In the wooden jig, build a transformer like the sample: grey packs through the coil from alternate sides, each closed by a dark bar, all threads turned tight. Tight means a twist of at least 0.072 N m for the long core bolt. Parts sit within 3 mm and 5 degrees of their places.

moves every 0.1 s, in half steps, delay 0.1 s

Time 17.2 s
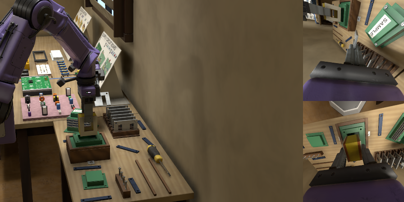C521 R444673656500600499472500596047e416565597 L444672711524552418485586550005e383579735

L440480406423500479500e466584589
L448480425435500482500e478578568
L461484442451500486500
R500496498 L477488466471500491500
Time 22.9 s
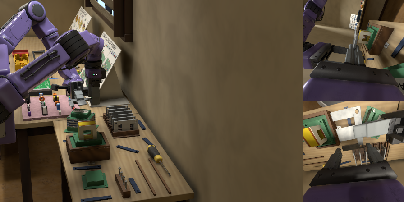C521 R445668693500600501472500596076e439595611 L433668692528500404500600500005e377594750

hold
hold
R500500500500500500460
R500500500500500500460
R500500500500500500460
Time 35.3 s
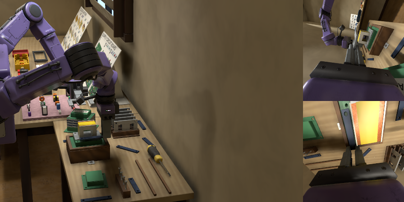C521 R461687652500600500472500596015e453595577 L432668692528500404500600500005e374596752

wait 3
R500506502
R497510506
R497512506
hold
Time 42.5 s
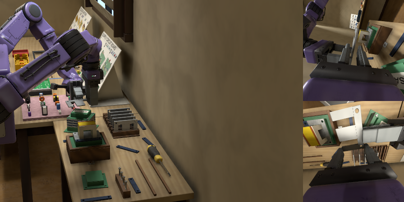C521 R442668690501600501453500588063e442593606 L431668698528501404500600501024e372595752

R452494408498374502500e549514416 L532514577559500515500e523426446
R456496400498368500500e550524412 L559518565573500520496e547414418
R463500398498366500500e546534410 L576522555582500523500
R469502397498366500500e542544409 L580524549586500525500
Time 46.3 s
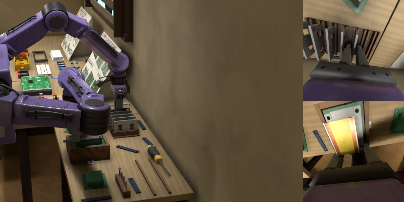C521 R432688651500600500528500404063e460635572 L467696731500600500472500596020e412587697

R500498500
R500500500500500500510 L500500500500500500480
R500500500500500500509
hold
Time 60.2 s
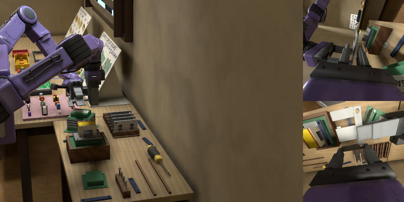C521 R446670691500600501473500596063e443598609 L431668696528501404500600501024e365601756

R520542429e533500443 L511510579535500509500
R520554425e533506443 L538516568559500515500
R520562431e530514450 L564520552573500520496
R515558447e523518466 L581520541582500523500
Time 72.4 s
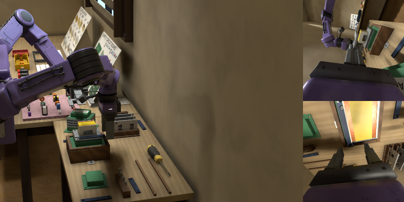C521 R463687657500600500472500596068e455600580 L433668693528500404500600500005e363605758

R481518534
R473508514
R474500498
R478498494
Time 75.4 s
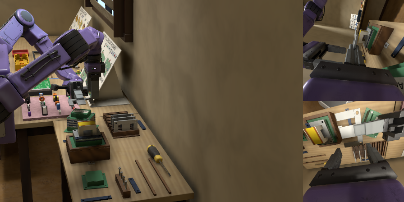C521 R445662694500600500472500596076e440594611 L433668693528500404500600500005e363605758

R500536502
R500540502
R500530500
R500516500
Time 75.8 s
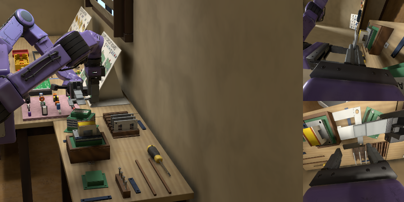C521 R445667694500600500472500596076e440596612 L433668693528500404500600500005e363605758

hold
hold
hold
R500500500500500498460
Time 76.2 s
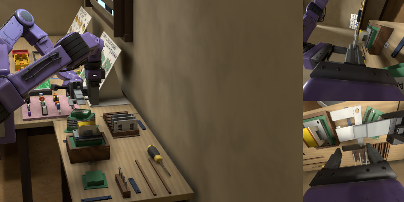C521 R445668694500600500472500596076e440596612 L433668693528500404500600500005e363605758

R500498500500500498460
R498498500500500500460
R498498500500500500490
R498500500502500500490 L500500498500500500519
R500500500502500500490
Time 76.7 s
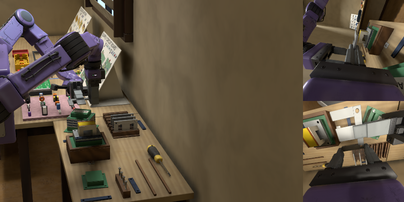C521 R445668694501600500472501596063e440596612 L432668693528500404500600500005e363605758

hold
R500498498
hold
hold
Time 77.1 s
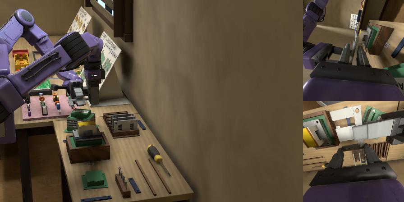C521 R445668694501600501472500596063e440596612 L433668693528500404500600500024e363605758

hold
R498494480498474500500e514504481 L492500525
R493490459498444500500e528502458 L488500551502500502500
R490486433500410502500e544504430 L496504572518500506500
R487484415500388502500e550508414 L514508573537500511500
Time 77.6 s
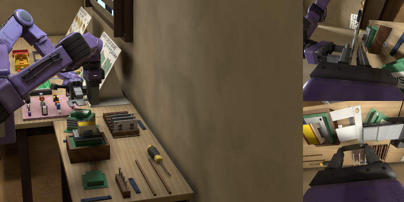C521 R444668690501600500453500588063e444596605 L431668698528501404500600501024e360604758

R488484403498374502500e552518404 L543516558559500517500
R489486399498368500500e549528402 L571520538575500520496
R489488399498366500500e542536403 L586522523582500523500
R487494398498366502500e536544405 L591524518584500523500
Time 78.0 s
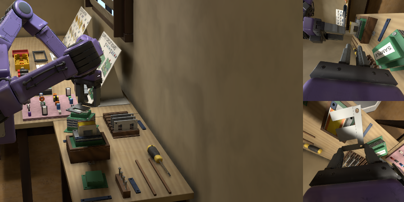C521 R442665674501600501405501532063e453600588 L439671708526537411490593535020e369588749

R485496398498366502500e530550406 L589522516586500523500
R485500398498366500500e524556408 L587522516586500523500
R485508398498366500500e518562409 L587522516586500523500
R487516398496366500500e512566411 L587524516586500523500
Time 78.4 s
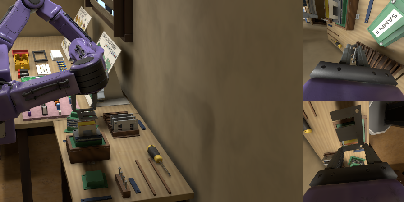C521 R440665656500600501412501453063e458610571 L454675711516579441478561576020e388574725

R486528404496366500500e505572418 L587528516586500521500
R485540412498366500500e499580422 L579532513582500521500
R486560433498366500500e497592440 L557540509565500516500
R486574457498374500500e493600463 L534544505543500510500e549542420
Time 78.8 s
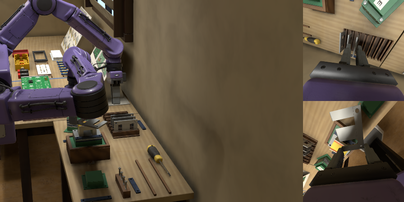C521 R438670640500600501475501403063e459624557 L469680714503599486473514595020e404578696

R487574487498408500500e495588492 L514534503
R489560509498446500500 L504518504
R493538515500476498500
hold
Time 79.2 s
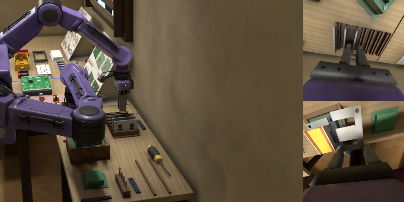C521 R436682637499600499526500404063e458637557 L472685715500600499472501596020e408581692

R498504502
hold
hold
hold
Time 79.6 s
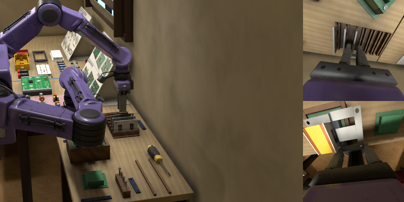C521 R436684638500600500528500404063e458637557 L472685715500600500472500596020e408581692

hold
hold
hold
R500504502
R499510506
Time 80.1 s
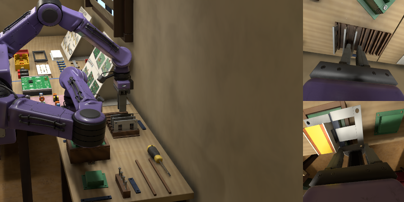C521 R436684638500600500528500404063e458637557 L472685715500600500472500596020e408581692

R497510512
R494506520
R491500529
R489498539 L500502500
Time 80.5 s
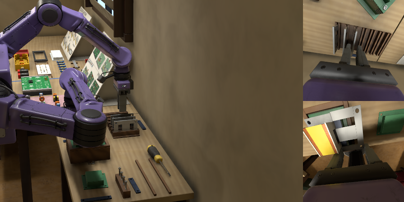C521 R435685641500600500528500404063e458638561 L472685715500600500472500596020e408581692

R486498547e506502553 L500518502502500500500
R486498551e505502555 L500536502
R488500541e502504546 L500546502
R491500529 L500548500
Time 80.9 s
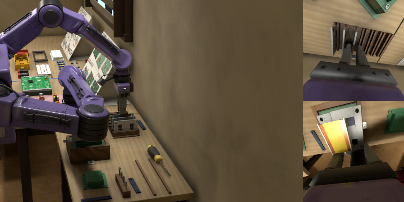C521 R433685649500600500528500404063e459638570 L472690715500600500472500596020e410584692

L500536500
L500526498
hold
R500498500
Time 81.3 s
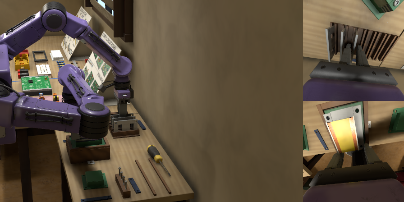C521 R432685651500600500528500404063e459638572 L472696715500600500472500596020e412586693

hold
R500500500500500500510 L498500500500500500480
R500500500500500500509
hold
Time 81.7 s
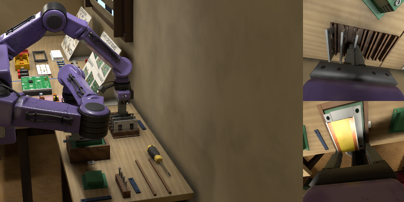C521 R432685651500600500528500404072e459638572 L472696715500600500472500596004e412586693

hold
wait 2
R496476500 L500480500
R494450496 L500460500
R501420486e505444490 L500438500
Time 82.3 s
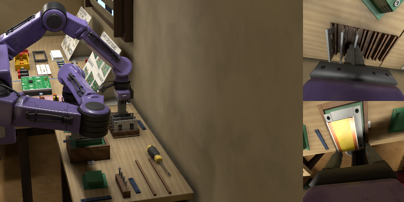C521 R432682651500600500528500404072e460635572 L472693715500600500472500596005e411585692

R516408473500500498460e504438472 L496430498496500500500
R548424454500500500460e499458446 L489428489476500494500
R576454438500504500464e493478421 L478432480453500488500
R595488428500524502500e486496408 L461444469433500482500
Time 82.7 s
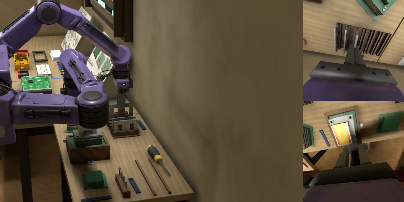C521 R438669644500600501528501404022e460627564 L470681713503599489473512595005e404577698

R599510426498550500500e480504408 L443454461423500479500e448474594
R599524426498576500500e477506414 L430466454421500479500e410492655
R601534424498592500500e475506422 L426472453422500477500e401516672
R599542426500600500500e474508430 L426476451420500477500e396546684
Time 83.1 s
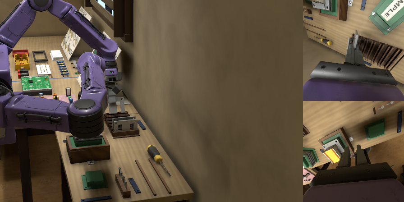C521 R456672631500600500489500401022e456628548 L459675706515583447477555580005e389574722

R596548432500604500500e473510439 L423480457418500477500e407568653
R594554432500604500500e474512448 L421484457418500477500
R592560432500604500500e478514458 L421484457420500477500
R586568435498602500500e482520470 L421482461421500479500
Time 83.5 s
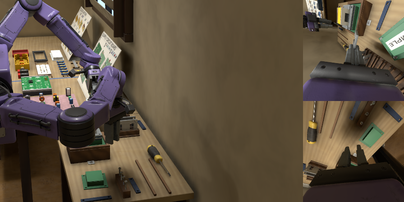C521 R473681619500600501432500426022e452630538 L446672698525546415487589544005e373587747

R577574444498596500500 L425480465423500479500
R554572460498572500500 L436480474435500482500
R530562478500546498500 L451484482451500486500
R511540491 L471490489471500491500
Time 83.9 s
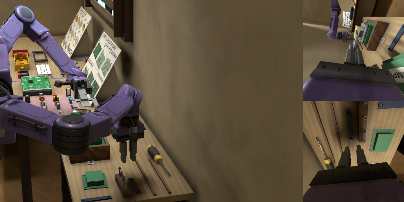C521 R484693612499600500406499466022e450634535 L434668693528506404498600506005e362604758

L484494495
R500506500
R498502500500500500500
L500500500
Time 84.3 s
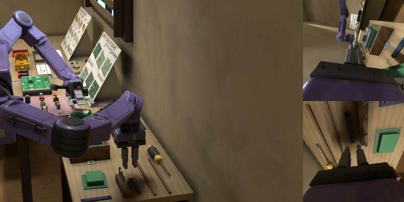C521 R484696612500600500405500469022e450634535 L433668693528500404500600500005e361607759

R500502500
R502518498
R502538498
R502552496
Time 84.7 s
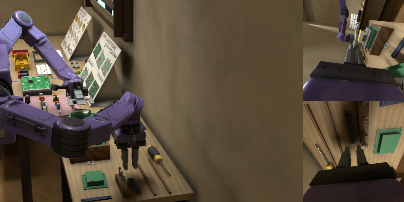C521 R484699611500600500405500469022e450635535 L433668693528500404500600500005e361607759

R502552498e498526504
R500542498
R500526500
R500514500
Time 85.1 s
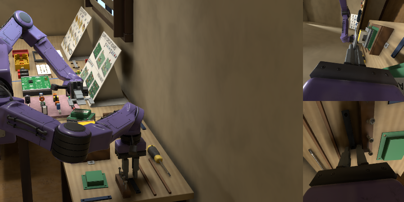C521 R485706611500600500405500469022e449639536 L433668693528500404500600500005e361607759

hold
hold
hold
R500498500500500500478
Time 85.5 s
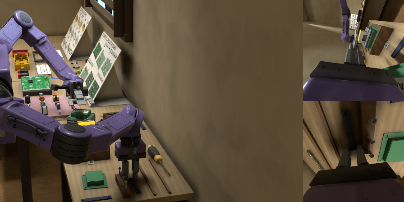C521 R485707611500600500405500469022e449639536 L433668693528500404500600500005e361607759

hold
hold
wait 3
R498474502500508500500
R495446508500516500500
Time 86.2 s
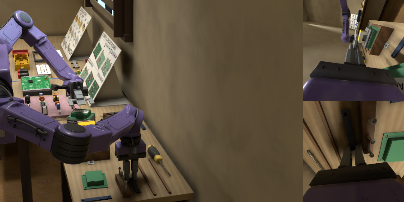C521 R485707611500600500405500469015e449639536 L433668693528500404500600500005e361607759

R488414527500532500500
R478398546500546500500e520456526
R468392568500558500500e527448540
R463396579500562500500e531448555
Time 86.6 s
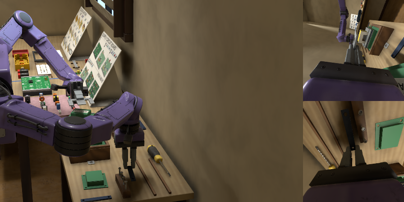C521 R482692616500600500401500490015e452631539 L433668692528500404500600500005e361607759

R460404587500562500500
R458410593500562502500
R456418597500562502500
R453422600500562500500e516430590
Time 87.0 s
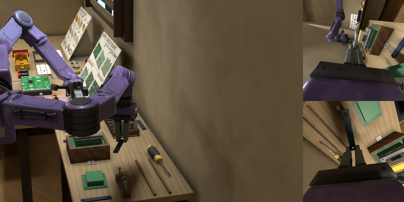C521 R475676632500600500404500527015e457620552 L433668692528500404500600500005e361607759

R451430604500562500500e510434595
R447438608500562500500e501434600
R446452614500562500500e495440606
R444470616500562500500e488452611
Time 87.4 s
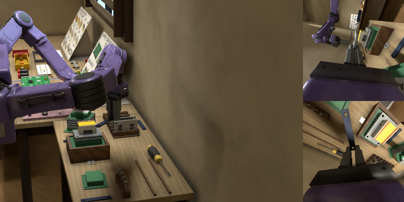C521 R466664650500600499421500561015e458608569 L433668692528500404500600500005e361607759

R446506610502562500500e487472605
R451542598502562498500e486492595
R466582567502560498500e494516568
R481604536502556500500e500530542
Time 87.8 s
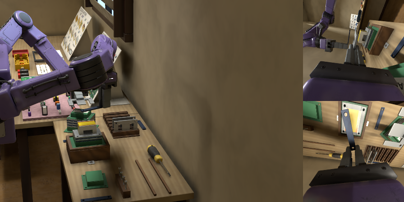C521 R457666669500600499449501586015e455605587 L433668693528500404500600500005e361607759

R494600505502542500500e509538511
R501580486502526500500e511532493
R501548484
hold
